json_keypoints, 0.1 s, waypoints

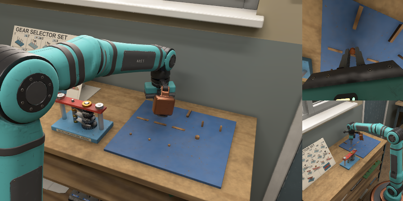R 655 -296 47, 0 0 -100, 24 -97 0, 17. Base. Camera -205 -327 619, 85 6 -52, 9 -100 3
{"arm": {"points": [655.0, -296.8, 166.7, 650.4, -278.5, 46.8, 659.2, -314.2, 46.6]}, "base": [0.0, 0.0, 0.000]}

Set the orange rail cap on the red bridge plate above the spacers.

{"arm": {"points": [630.4, -203.2, 212.8, 627.4, -188.9, 92.9, 634.1, -215.6, 92.7]}, "base": [0.6, 0.1, 0.000]}
